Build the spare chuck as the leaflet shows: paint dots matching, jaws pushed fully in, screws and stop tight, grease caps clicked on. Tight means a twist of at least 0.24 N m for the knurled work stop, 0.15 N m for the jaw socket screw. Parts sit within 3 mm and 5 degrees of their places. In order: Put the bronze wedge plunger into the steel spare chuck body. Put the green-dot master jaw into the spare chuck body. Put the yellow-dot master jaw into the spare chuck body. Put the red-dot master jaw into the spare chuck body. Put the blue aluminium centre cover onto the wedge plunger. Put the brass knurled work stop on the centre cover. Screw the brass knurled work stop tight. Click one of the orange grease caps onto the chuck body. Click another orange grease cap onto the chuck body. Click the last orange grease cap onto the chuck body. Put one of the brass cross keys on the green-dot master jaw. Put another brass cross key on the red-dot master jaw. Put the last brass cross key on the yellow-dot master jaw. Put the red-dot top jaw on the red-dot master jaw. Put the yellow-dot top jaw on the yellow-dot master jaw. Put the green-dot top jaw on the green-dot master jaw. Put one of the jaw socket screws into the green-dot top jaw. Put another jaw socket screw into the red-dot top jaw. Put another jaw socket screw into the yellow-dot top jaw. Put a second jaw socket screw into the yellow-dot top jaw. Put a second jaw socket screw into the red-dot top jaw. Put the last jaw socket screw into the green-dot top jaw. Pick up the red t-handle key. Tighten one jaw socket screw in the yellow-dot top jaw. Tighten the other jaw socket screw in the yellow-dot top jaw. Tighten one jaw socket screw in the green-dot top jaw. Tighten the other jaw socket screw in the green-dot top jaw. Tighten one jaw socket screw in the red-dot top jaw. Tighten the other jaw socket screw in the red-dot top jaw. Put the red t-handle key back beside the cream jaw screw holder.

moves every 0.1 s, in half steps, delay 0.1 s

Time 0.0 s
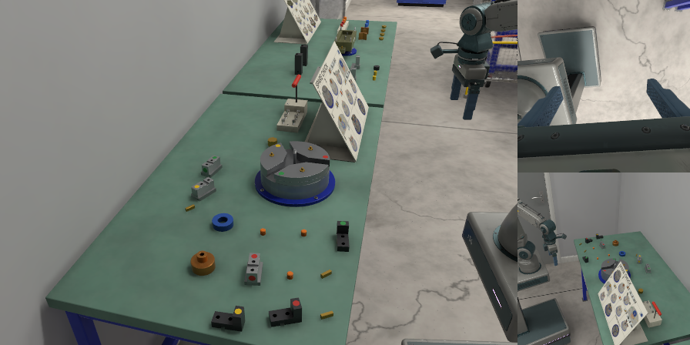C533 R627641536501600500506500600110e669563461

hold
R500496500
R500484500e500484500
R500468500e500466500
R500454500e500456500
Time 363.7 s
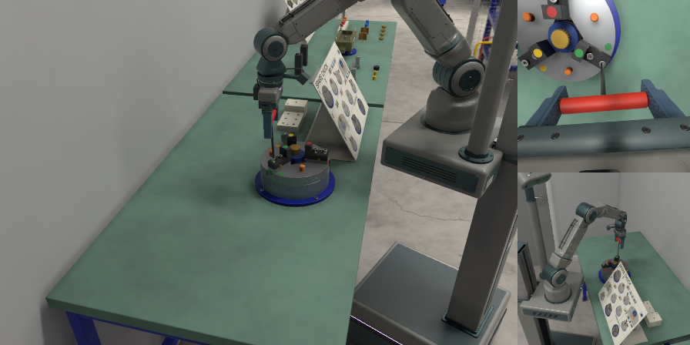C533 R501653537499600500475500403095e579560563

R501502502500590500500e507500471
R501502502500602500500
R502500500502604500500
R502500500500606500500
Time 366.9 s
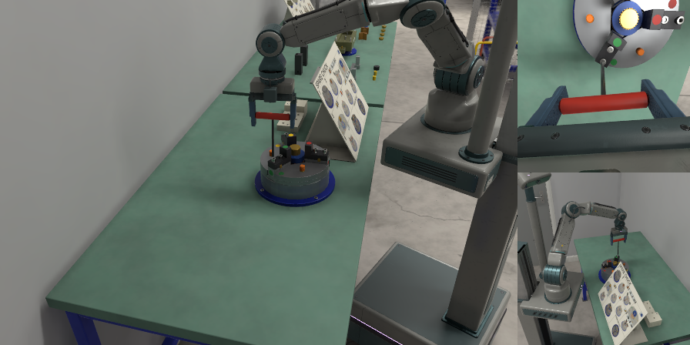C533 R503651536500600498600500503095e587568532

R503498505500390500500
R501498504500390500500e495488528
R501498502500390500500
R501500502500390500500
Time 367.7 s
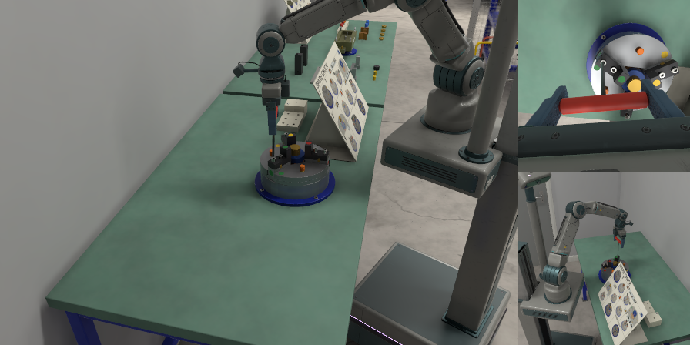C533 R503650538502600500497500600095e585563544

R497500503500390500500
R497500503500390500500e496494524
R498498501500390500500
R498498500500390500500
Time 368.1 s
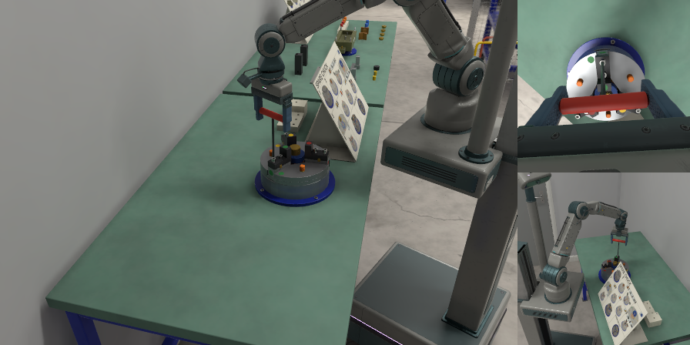C533 R503650538501600501417500556095e583561551

R498498501500390502500
R498500500500388502500e497496522
R497500497500388500500
R497500495500390500500
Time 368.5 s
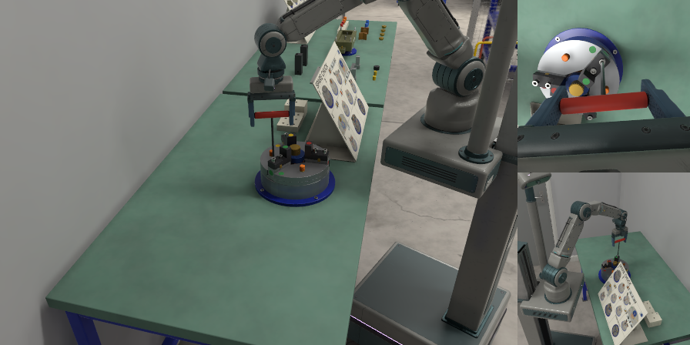C533 R502650538500600501403500476095e582560556

R498498500500390500500
R500498498500390500500
R501500496500396500500e495498519
R500502498500420500500
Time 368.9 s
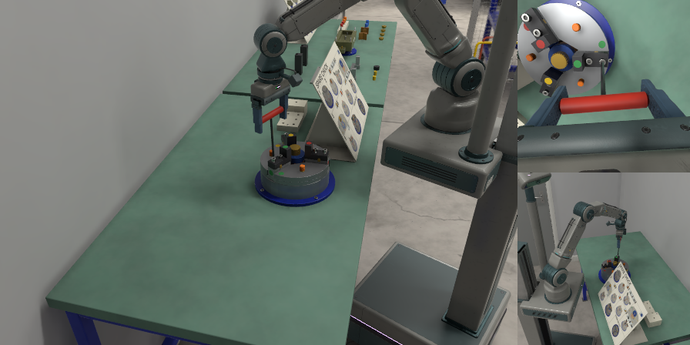C533 R502650537499600501452500412095e581560562

R500504498500450500500
R500510500500476500500
R500514500
R500510498
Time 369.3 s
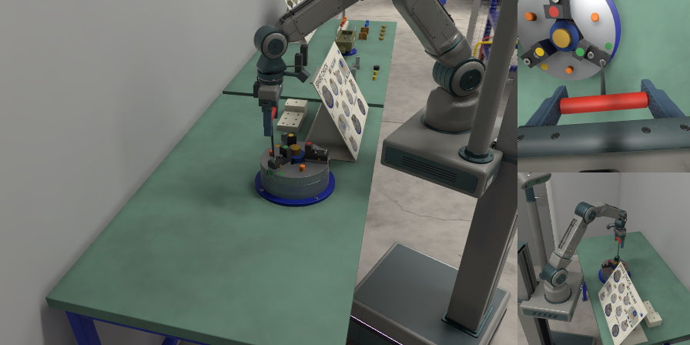C533 R501652537499600501483500401095e580560563

hold
hold
hold
R500500502500516500500
R500502502500536500500
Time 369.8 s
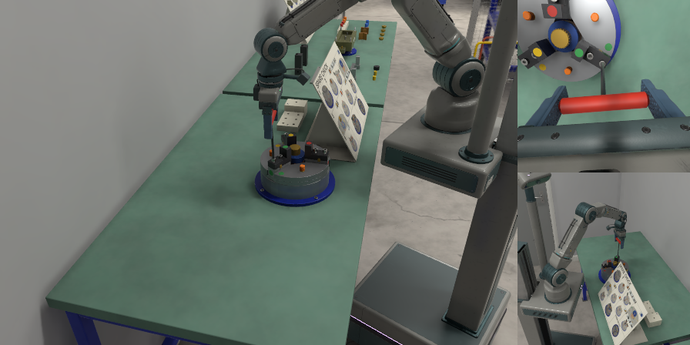C533 R502653537499600501482500402095e579560563

R501502502500564502500
R501502502500590502500
R501502502500602500500e506502468
R502502500500604498500
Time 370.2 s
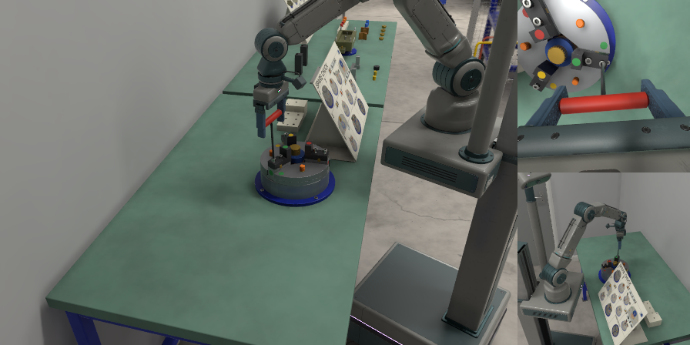C533 R502653537498600501433500425095e581560559

R502500500500606500500
R504500501500606500500
R504500501500604500500
R502500500500604500500e505506470
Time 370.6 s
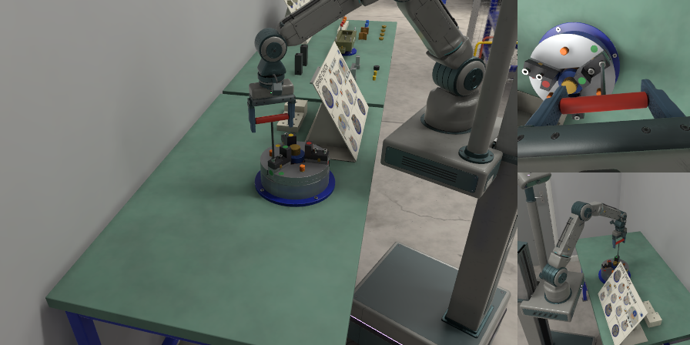C533 R502653538500600502401500486095e582561555

R504500501498604500500
R504500499498604500500
R504500499500606500500
R502500499500606500500e503510470
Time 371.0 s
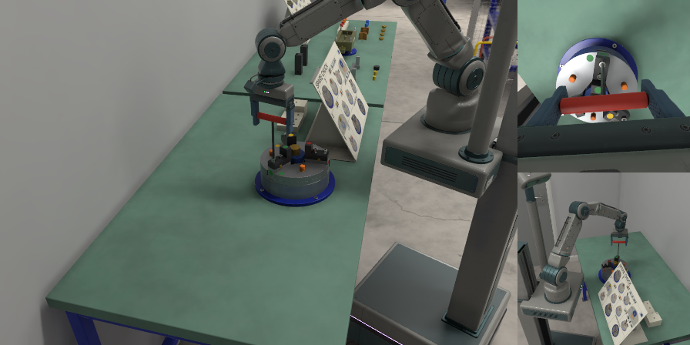C533 R503653538501600501427500568095e583562548

R503500497498604500500
R503500497498604500500
R503500497498604500500
R501500496498604500500e505512470
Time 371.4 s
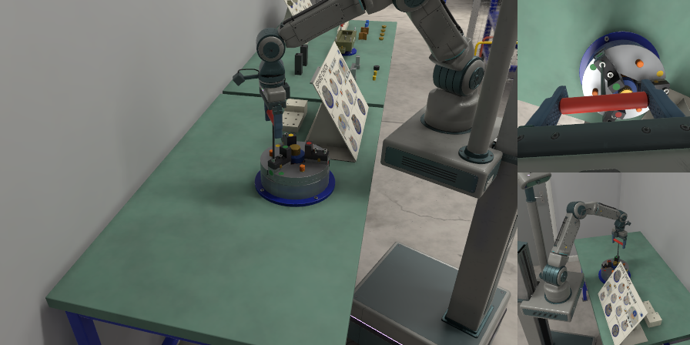C533 R503653538502600501488499599095e584563543

R501500496500604500500
R500500494500604500500
R499500496498606501500
R499500498498606501500e505514470
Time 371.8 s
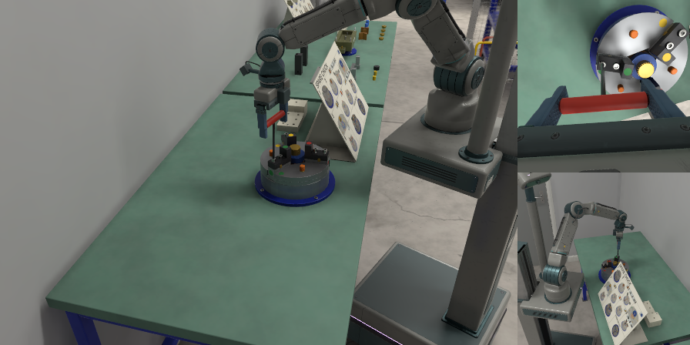C533 R503653537502600500562499579095e586566537

R499500498498604501500
R497500497500604502500
R497500497500604502500
R496500499500604502500e504522468
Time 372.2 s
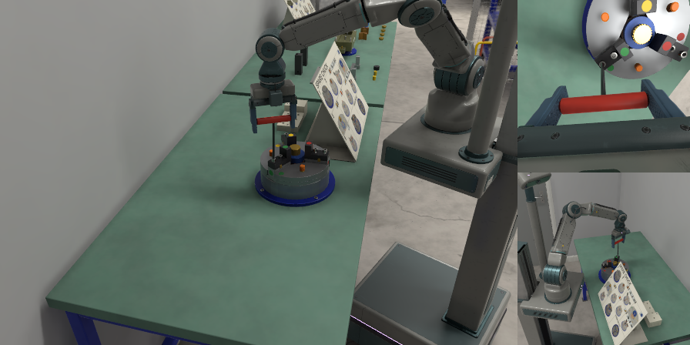C533 R503653536501600499600499501095e587570529

R496500499500606502500
R498498500502596500500
R500488502500544500500
R501480502500486500500
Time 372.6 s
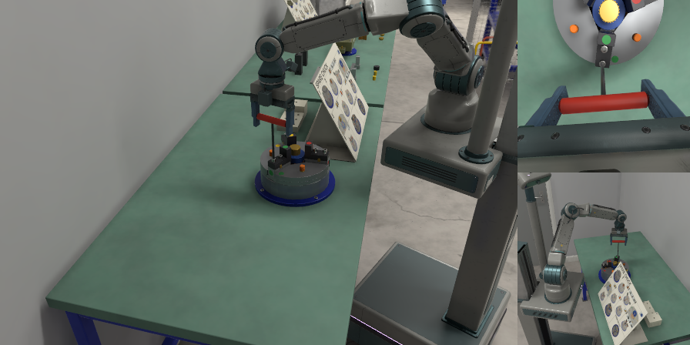C533 R502653536500600499576500435095e588574525

R502484500500436500500
R502496499500404500500e498480522
R502500500500392500500
R504500501500390500500
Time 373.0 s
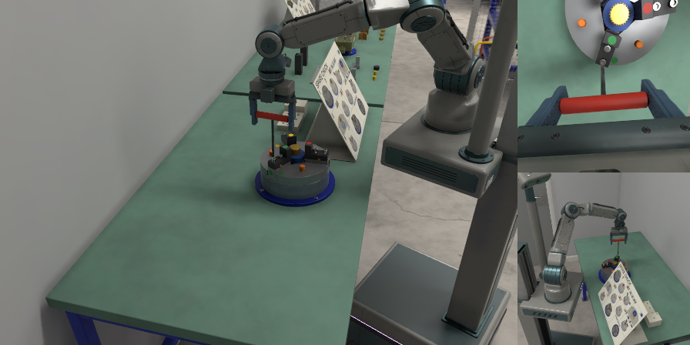C533 R503651536500600499596500473095e588571528

R503498503498390500500e498482531
R503498505500390500500
R503498503500390500500
R503498505500390500500
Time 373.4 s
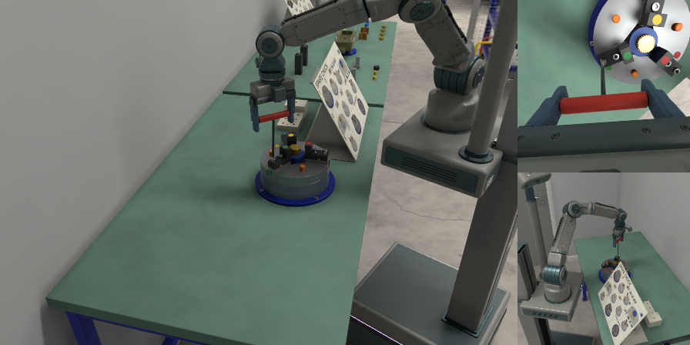C533 R503651536501600499585500553095e587566535

R501498504500390500500
R499500504500390500500e494492525
R499500504500390500500
R499500504500390500500
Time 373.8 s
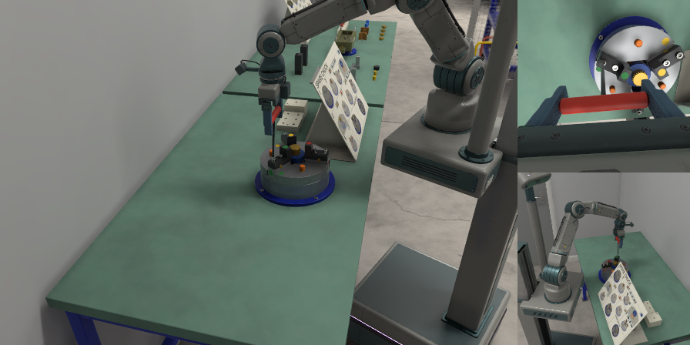C533 R503651537502600500507500600095e585563543

R499498504500390500500
R499498504500390500500e494492523
R498500501500390500500
R496500499500390500500
